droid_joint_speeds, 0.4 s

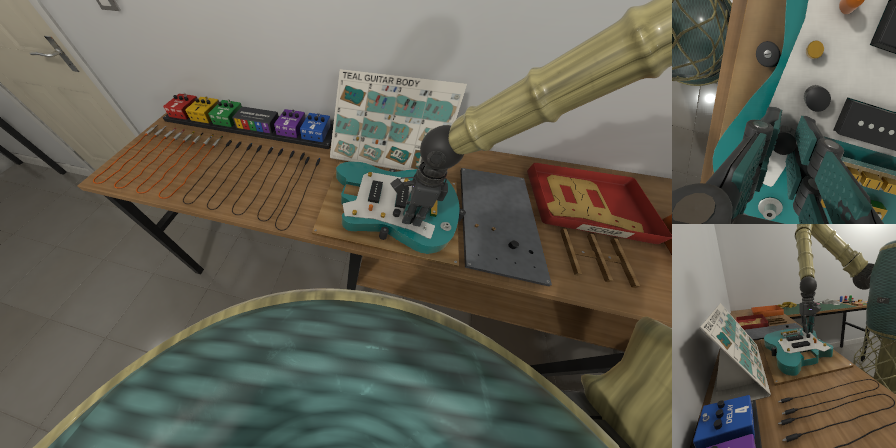R joints 141 24 24 130 -65 -37 -17, 553 -160 92, -1 0 -100, 99 -14 -1, 17. Torso joints 648. Base. Head 7 55. Camera 122 8 636, 57 7 -82, 12 -99 0

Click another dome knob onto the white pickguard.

[-0.01, -0.01, -0.01, 0.00, -0.01, 0.01, 0.01, 0.92, 0.000, 0.000, 0.000, 0.000, 0.00, 0.00]
